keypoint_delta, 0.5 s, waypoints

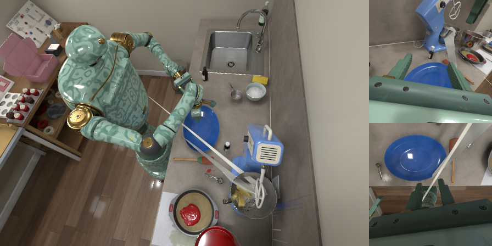R -38 888 502, 1 100 -1, 5 -1 -100, 33. L -62 963 723, 62 21 -76, -77 0 -63, 77. Base. Camera 2130, -10 88 46, 99 12 0

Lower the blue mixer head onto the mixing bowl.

R500500500 L500500500500500499499500499 B507491500
